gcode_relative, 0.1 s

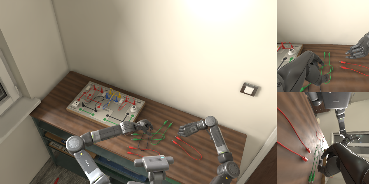R 602 -110 927, 38 58 -72, -77 63 10, 12, tips 15 28 124, 15 65 125, 6 43 74, -10 40 66, -22 39 60. L 539 82 968, -1 -64 -76, -100 2 0, 18, tips 15 -24 125, 15 -70 126, 6 -43 75, -9 -40 66, -21 -39 59. Base. Camera -405 0 2364, 67 12 -74, 20 -98 2

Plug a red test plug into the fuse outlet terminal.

T1 G91 G1 X-0.3 Y1.1 Z-8.3 A1.5 B-0.7 C3.0 S11.5
